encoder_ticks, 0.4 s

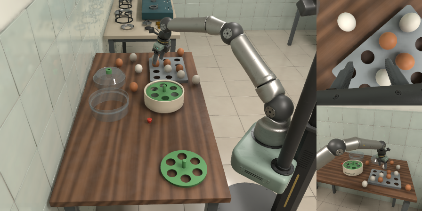R joints 20 49 25 57 -18 63 -4, 751 -87 96, 25 2 -97, 9 -100 0, 62. Torso joints 405. Base. Camera -155 1086 872, 49 -64 -60, -79 -61 0
2272,2607,2330,2700,1843,2761,2003,62,405,0,0,2048

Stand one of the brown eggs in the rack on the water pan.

2260,2733,2321,2470,1841,2841,1941,62,405,0,0,2048
